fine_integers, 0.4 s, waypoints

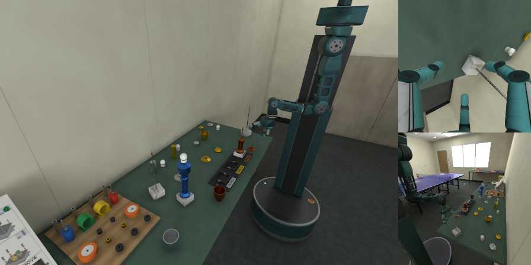R 137 -295 78, -23 -57 -79, -29 -73 62, 91, tips 0 -54 153, 47 27 152, -47 27 152. Base. Camera 1383 0 697, -75 -47 -47, -54 84 1
13668,-29549,7820,24396,-4636,-1589,9129,0,-5407,15256,4660,2690,15218,-4673,2698,15247,0,0,0

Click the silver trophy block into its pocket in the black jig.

13239,-30572,7003,24398,-4604,-1584,9175,0,-5396,15243,4717,2657,15220,-4676,2733,15204,19,0,-6
